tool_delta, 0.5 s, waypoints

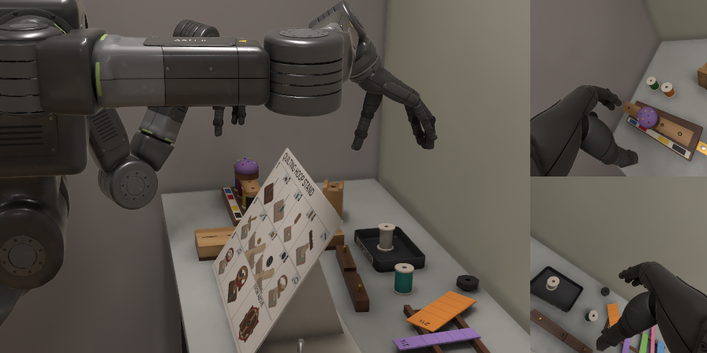R 211 371 1208, 0 100 0, 98 0 20, 96, tips 15 -12 123, 21 106 124, 4 106 125, -13 107 122, -28 104 102. L -80 430 1530, 0 100 0, -39 0 -92, 81, tips 15 1 124, 24 -94 126, 6 -95 126, -10 -40 66, -21 -39 60. Base. Camera 638, 0 34 94, 100 0 0

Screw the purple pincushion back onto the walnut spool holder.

done
